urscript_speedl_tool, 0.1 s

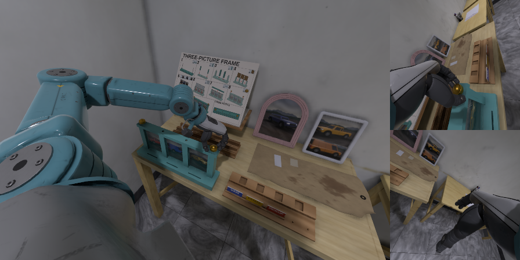R 468 321 -133, 0 100 0, 77 0 64, 96, tips 15 -12 123, 21 106 124, 4 106 125. L 67 412 402, -1 100 0, -98 -1 -21, 32, tips 16 -23 125, 22 -70 125, 4 -70 125. Base. Head 51 39. Camera 605, 0 63 77, 100 0 0

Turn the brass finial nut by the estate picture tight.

speedl(in_tool([0.000, 0.000, 0.000, 0.00, 0.00, 0.00]), a=5) # right
rq_move(0) # right
set_thumb([0.000, 0.000, 0.000]) # right
set_index([0.000, 0.000, 0.000]) # right
set_middle([0.000, 0.000, 0.000]) # right
speedl(in_tool([-0.002, 0.002, -0.003, 0.00, 0.01, -1.55]), a=5) # left
rq_move(170) # left
set_thumb([0.000, 0.000, 0.000]) # left
set_index([0.000, 0.000, 0.000]) # left
set_middle([0.000, 0.000, 0.000]) # left
set_base([0.000, 0.000, 0.00])
set_head([0.00, 0.00])
